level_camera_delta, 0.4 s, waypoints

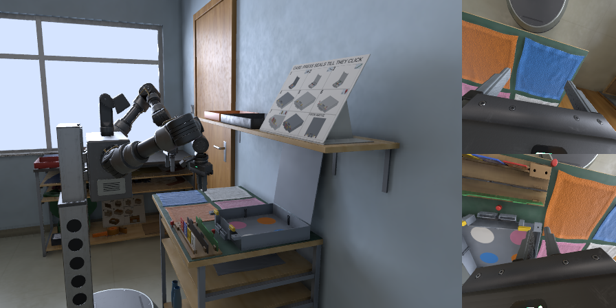R -127 413 1470, 3 99 13, -69 -7 72, 22. L -336 395 1820, 0 100 0, -40 0 91, 110. Base. Camera 1381, 0 17 99, 100 -1 0

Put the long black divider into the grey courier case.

R493539452519447492500 L500500500 B500500500
